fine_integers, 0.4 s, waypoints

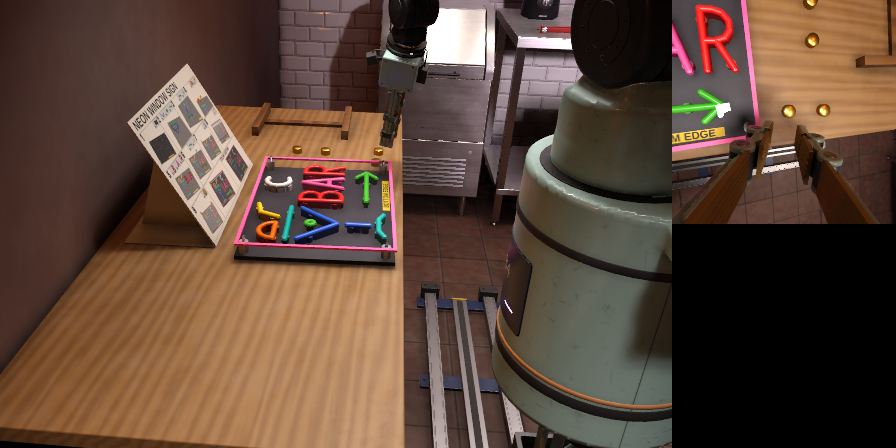R 314 -779 106, 10 -27 -96, -20 -95 24, 34. Base. Camera 330 779 694, 6 -87 -48, -100 -8 2
31384,-77939,10599,28611,-2760,1850,3400,0,0,0

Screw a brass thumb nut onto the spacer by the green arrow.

33008,-84895,10929,30231,-862,680,3799,-1,0,-2
